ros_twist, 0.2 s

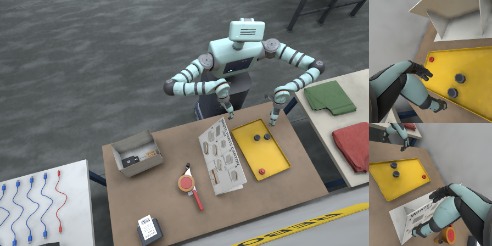R 418 -203 352, -16 -7 -98, 91 37 -17, 71, tips 13 -2 104, 18 81 106, 3 81 105. L 490 100 226, -7 13 -99, -89 44 13, 59, tips 12 -4 105, 18 -76 105, 3 -76 105. Base. Camera 946 -579 1480, -42 10 -90, 27 96 -2

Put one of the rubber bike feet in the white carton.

right_twist: {linear: {x: 0.000, y: 0.000, z: 0.000}, angular: {x: 0.00, y: 0.00, z: 0.00}}
right_gripper: {position: 0.071}
right_thumb: {thumb_x: 0.000, thumb_y: 0.000, thumb_z: 0.000}
right_index: {index_x: 0.000, index_y: 0.000, index_z: 0.000}
right_middle: {middle_x: 0.000, middle_y: 0.000, middle_z: 0.000}
left_twist: {linear: {x: 0.097, y: -0.125, z: -0.170}, angular: {x: 0.03, y: -0.12, z: -0.16}}
left_gripper: {position: 0.060}
left_thumb: {thumb_x: 0.000, thumb_y: 0.000, thumb_z: 0.000}
left_index: {index_x: 0.000, index_y: 0.000, index_z: 0.000}
left_middle: {middle_x: 0.000, middle_y: 0.000, middle_z: 0.000}
cmd_vel: {linear: {x: 0.000, y: 0.000}, angular: {z: 0.00}}
